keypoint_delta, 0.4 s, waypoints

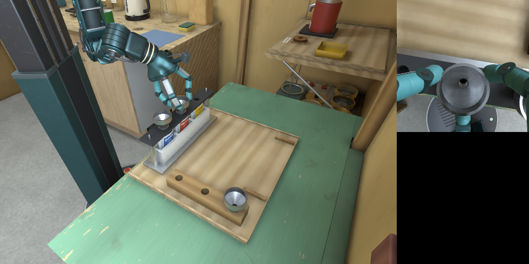R -70 394 614, 39 91 -16, -76 21 -61, 49, tips 0 -33 152, 29 17 152, -28 16 151. Base. Camera 560, -2 64 76, 100 3 0

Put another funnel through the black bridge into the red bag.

R500501500503499503496501497t500499500i501500501m498501500
